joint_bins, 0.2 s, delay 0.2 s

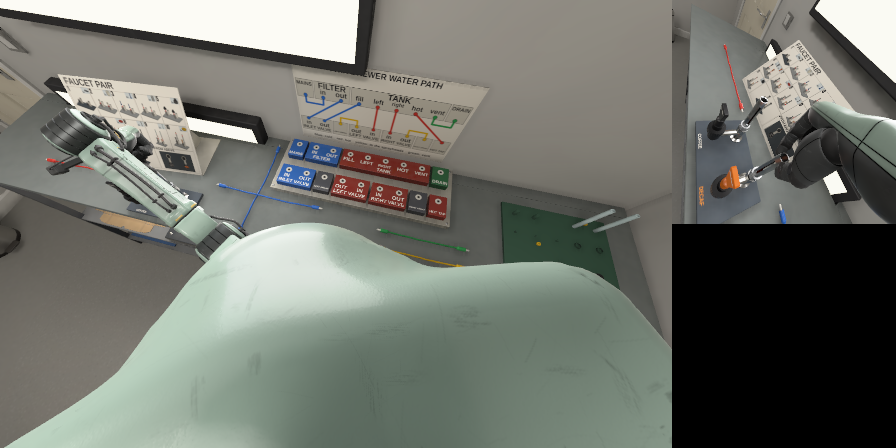R joints -35 43 88 -15 -95 16, 688 372 1092, 3 -2 -100, 98 20 2, 3, tips 14 40 149, 25 70 150, 8 53 88, -14 49 78. Torso joints 684. Base. Camera 86 -20 1641, 38 -14 -91, -34 -94 0

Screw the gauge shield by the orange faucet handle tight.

128 128 128 128 128 128 17 127 120 129 127 136 129 128 128 128 128 128 128 128 128 128 128
